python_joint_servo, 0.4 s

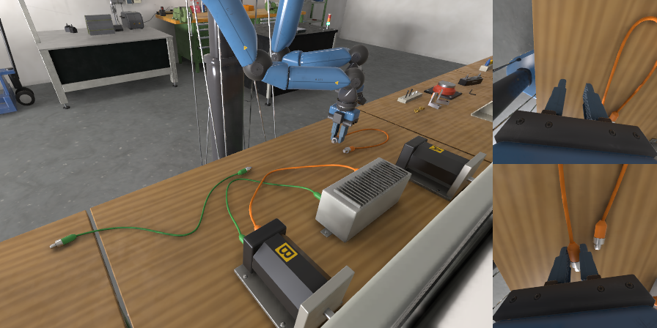R joints -50 24 67 0 -90 133, 399 168 47, 0 0 -100, 99 13 0, 20. L joints 24 -17 122 0 -105 -115, 305 315 86, 0 0 -100, 100 -2 0, 33. Torso joints 777. Base. Camera 886 -642 546, -64 49 -59, 60 80 2
right.servo_j([-0.876, 0.414, 1.167, 0.002, -1.576, 2.314])
right.gripper.move(0.020)
left.servo_j([0.415, -0.295, 2.126, 0.000, -1.831, -2.011])
left.gripper.move(0.033)
torso.move(0.777)
base.move(0.000, 0.000, 0.000)

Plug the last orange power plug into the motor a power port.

right.servo_j([-0.785, 0.230, 1.456, 0.005, -1.689, 1.610])
right.gripper.move(0.000)
left.servo_j([0.212, -0.195, 2.066, 0.000, -1.873, -1.807])
left.gripper.move(0.039)
